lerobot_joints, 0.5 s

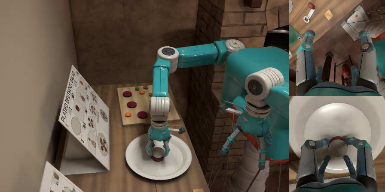R joints 92 23 -84 78 93 -80 50, 475 -10 45, -1 0 -100, 92 39 0, 57, tips 0 -35 123, 35 0 123, 0 36 123, -35 0 123. L joints 105 87 -65 131 -55 98 -19, 299 274 277, 0 0 -100, 0 -100 0, 126, tips 0 73 123, 73 0 123, 0 -73 123, -73 0 123. Torso joints 376. Base. Camera 730 781 835, -20 -82 -54, -97 24 0
{"right_j1.pos": 91.9, "right_j2.pos": 22.7, "right_j3.pos": -83.5, "right_j4.pos": 78.2, "right_j5.pos": 93.1, "right_j6.pos": -79.6, "right_j7.pos": 50.0, "right_grip.pos": 45, "right_thumb_x.pos": 0.0, "right_thumb_y.pos": -34.8, "right_thumb_z.pos": 123.3, "right_index_x.pos": 35.1, "right_index_y.pos": 0.0, "right_index_z.pos": 123.2, "right_middle_x.pos": 0.0, "right_middle_y.pos": 35.7, "right_middle_z.pos": 123.2, "right_ring_x.pos": -34.8, "right_ring_y.pos": 0.0, "right_ring_z.pos": 123.1, "left_j1.pos": 104.6, "left_j2.pos": 87.3, "left_j3.pos": -64.6, "left_j4.pos": 131.0, "left_j5.pos": -54.9, "left_j6.pos": 97.6, "left_j7.pos": -19.3, "left_grip.pos": 100, "left_thumb_x.pos": 0.0, "left_thumb_y.pos": 72.7, "left_thumb_z.pos": 123.1, "left_index_x.pos": 72.8, "left_index_y.pos": 0.0, "left_index_z.pos": 123.1, "left_middle_x.pos": 0.0, "left_middle_y.pos": -72.8, "left_middle_z.pos": 123.1, "left_ring_x.pos": -72.8, "left_ring_y.pos": 0.0, "left_ring_z.pos": 123.1, "t1.pos": 376.0, "forward.pos": 0.0, "left.pos": 0.0, "turn_left.pos": 0.0}

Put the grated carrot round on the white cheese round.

{"right_j1.pos": 91.4, "right_j2.pos": 38.3, "right_j3.pos": -83.6, "right_j4.pos": 97.1, "right_j5.pos": 93.6, "right_j6.pos": -79.2, "right_j7.pos": 52.5, "right_grip.pos": 49, "right_thumb_x.pos": 0.0, "right_thumb_y.pos": -37.2, "right_thumb_z.pos": 123.2, "right_index_x.pos": 37.9, "right_index_y.pos": 0.0, "right_index_z.pos": 123.2, "right_middle_x.pos": 0.0, "right_middle_y.pos": 38.2, "right_middle_z.pos": 123.2, "right_ring_x.pos": -37.3, "right_ring_y.pos": 0.0, "right_ring_z.pos": 123.1, "left_j1.pos": 104.6, "left_j2.pos": 87.3, "left_j3.pos": -64.7, "left_j4.pos": 131.1, "left_j5.pos": -55.0, "left_j6.pos": 97.5, "left_j7.pos": -19.3, "left_grip.pos": 100, "left_thumb_x.pos": 0.0, "left_thumb_y.pos": 72.7, "left_thumb_z.pos": 123.1, "left_index_x.pos": 72.8, "left_index_y.pos": 0.0, "left_index_z.pos": 123.1, "left_middle_x.pos": 0.0, "left_middle_y.pos": -72.8, "left_middle_z.pos": 123.1, "left_ring_x.pos": -72.8, "left_ring_y.pos": 0.0, "left_ring_z.pos": 123.1, "t1.pos": 376.7, "forward.pos": -0.2, "left.pos": 0.0, "turn_left.pos": 0.0}
